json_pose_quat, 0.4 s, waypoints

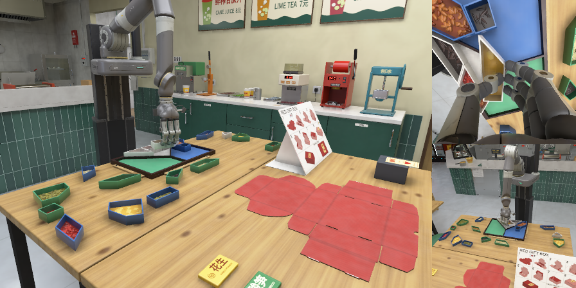R 469 104 94, 6 -1 -100, 100 -1 6, 0, tips 0 -12 175, 30 10 178, 0 9 178, -30 9 178. Base. Camera 1636 -419 448, -79 54 -28, 56 83 2
{"arm": {"position": [0.469, 0.104, 0.094], "rotation": [0.023, 0.710, 0.704, 0.017], "gripper": 0.000, "thumb": [0.000, -0.012, 0.175], "index": [0.030, 0.010, 0.178], "middle": [0.000, 0.009, 0.178], "ring": [-0.030, 0.009, 0.178]}, "base": [0.000, 0.000, 0.000]}

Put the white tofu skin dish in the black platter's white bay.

{"arm": {"position": [0.431, 0.104, 0.088], "rotation": [0.014, 0.582, 0.813, 0.021], "thumb": [0.000, 0.004, 0.167], "index": [0.030, 0.002, 0.174], "middle": [0.000, 0.000, 0.175], "ring": [-0.030, 0.000, 0.174]}}
